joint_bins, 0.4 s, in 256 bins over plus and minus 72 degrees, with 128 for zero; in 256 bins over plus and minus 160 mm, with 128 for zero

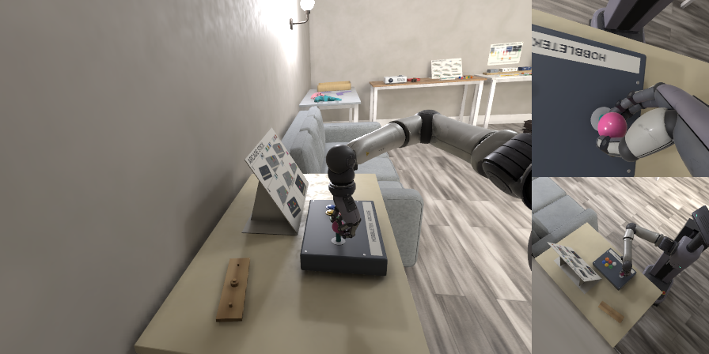R joints 142 84 34 118 96 85 84, 378 -332 107, 32 -44 -84, -50 67 -55, 27, tips 14 18 104, 20 57 106, 5 58 105, -8 36 47. Torso joints 744. Base. Camera 542 379 553, 3 -93 -37, -100 0 -9

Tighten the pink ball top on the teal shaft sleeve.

123 124 131 120 128 121 207 38 128 125 129 128 129 128 128 130 129 128 128 128 128 128 128 128
